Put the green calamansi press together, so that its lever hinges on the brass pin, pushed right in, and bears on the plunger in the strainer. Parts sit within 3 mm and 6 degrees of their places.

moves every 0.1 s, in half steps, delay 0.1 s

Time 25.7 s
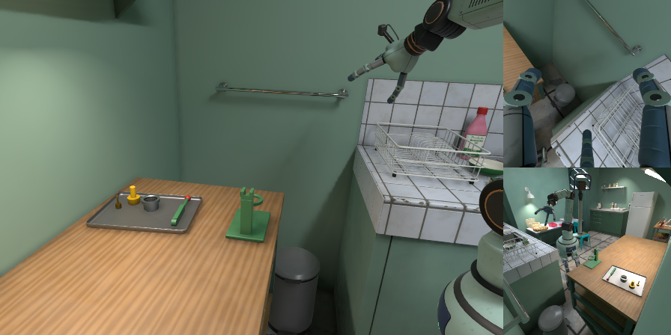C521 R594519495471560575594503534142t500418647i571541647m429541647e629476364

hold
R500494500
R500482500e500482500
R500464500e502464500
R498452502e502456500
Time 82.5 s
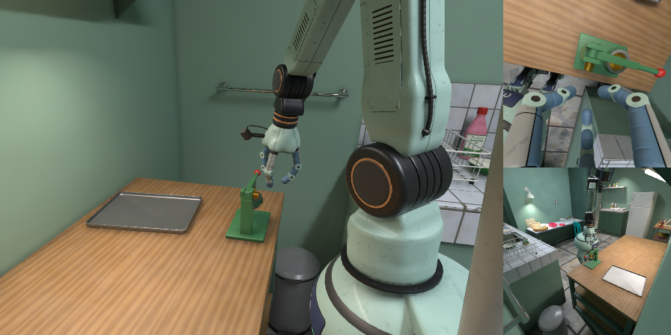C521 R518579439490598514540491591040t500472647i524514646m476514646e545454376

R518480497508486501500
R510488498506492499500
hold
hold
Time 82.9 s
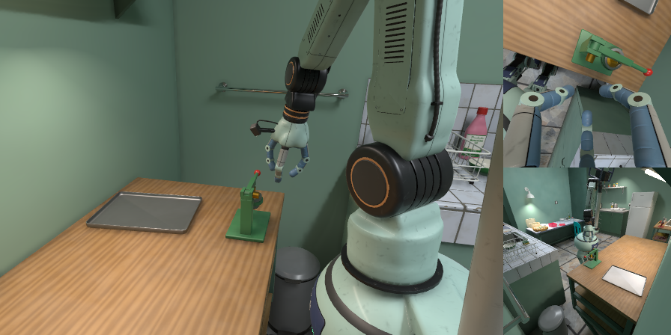C521 R522575438488597519531485594045t500469647i526515647m473515646e550453368

hold
hold
hold
hold
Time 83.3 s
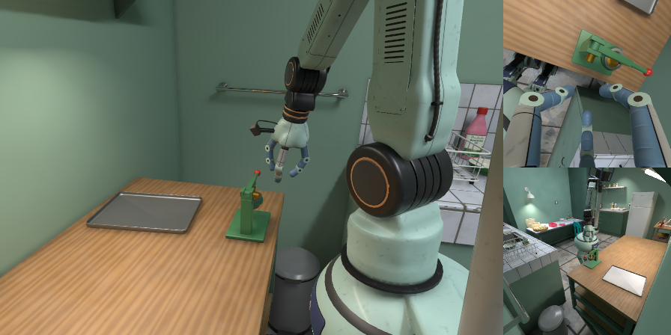C521 R522575438488597519531485594045t500469647i526515647m473515646e550453367

hold
hold
hold
hold
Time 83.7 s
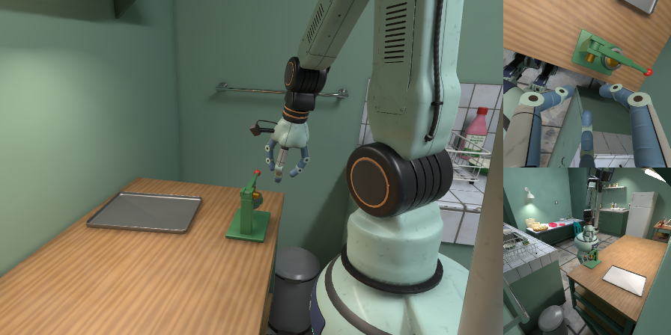C521 R522575438488597519531485594045t500469647i526515647m473515646e550453368

done
